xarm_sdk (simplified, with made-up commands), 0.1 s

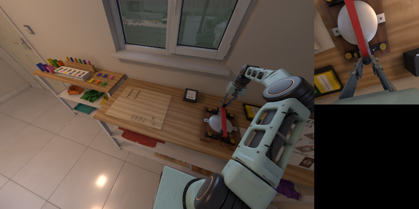R 668 -151 132, 1 0 -100, 3 100 0, 26. Base. Camera -10 162 730, 63 22 -75, 33 -94 0
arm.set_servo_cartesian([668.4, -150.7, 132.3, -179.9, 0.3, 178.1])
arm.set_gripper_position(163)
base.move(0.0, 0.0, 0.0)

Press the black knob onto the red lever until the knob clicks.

arm.set_servo_cartesian([668.7, -151.6, 113.8, -179.9, -0.2, 178.1])
arm.set_gripper_position(0)
